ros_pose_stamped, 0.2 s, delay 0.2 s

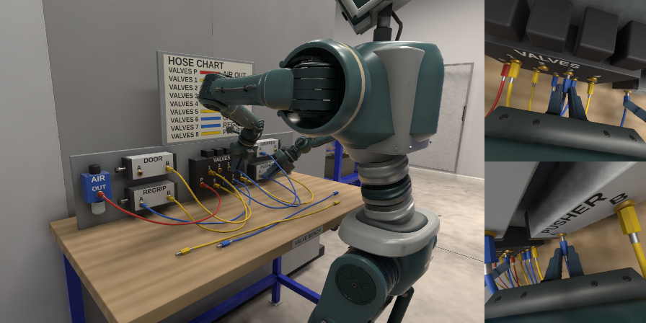R 577 -228 61, 49 56 -67, 0 -77 -64, 13. L 576 -36 126, 49 0 -87, 0 -100 1, 13. Base. Camera -284 721 397, 72 -66 -21, -68 -73 1
right_pose: {position: {x: 0.5770, y: -0.2275, z: 0.0609}, orientation: {x: -0.909, y: 0.089, z: -0.240, w: 0.329}}
right_gripper: {position: 0.0127}
left_pose: {position: {x: 0.5762, y: -0.0363, z: 0.1257}, orientation: {x: 0.967, y: 0.003, z: 0.253, w: 0.002}}
left_gripper: {position: 0.0127}
base: {forward: 0.0000, left: 0.0000, turn_left: 0.000}

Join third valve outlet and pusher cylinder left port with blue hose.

right_pose: {position: {x: 0.5944, y: -0.2271, z: 0.0610}, orientation: {x: -0.908, y: 0.091, z: -0.242, w: 0.329}}
right_gripper: {position: 0.0000}
left_pose: {position: {x: 0.5933, y: -0.0363, z: 0.1259}, orientation: {x: 0.967, y: 0.002, z: 0.255, w: 0.003}}
left_gripper: {position: 0.0000}
base: {forward: -0.0003, left: 0.0000, turn_left: 0.000}
